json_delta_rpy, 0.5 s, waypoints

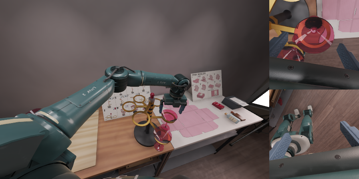R 216 -250 472, 0 0 -100, 0 -100 0, 110. L 545 0 240, 0 0 -100, 39 -92 0, 110. Base. Head 25 34. Camera 109 38 661, 75 35 -56, 43 -90 0

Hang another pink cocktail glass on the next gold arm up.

{"right": {"position": {"x": -0.2, "y": -0.1, "z": 0.3}}, "left": {"position": {"x": 3.2, "y": 52.0, "z": 97.1}, "rotation": {"roll": 0.3, "pitch": -0.7, "yaw": -10.6}}, "base": {"forward": 0.1, "left": -0.1, "turn_left": 0.0}}
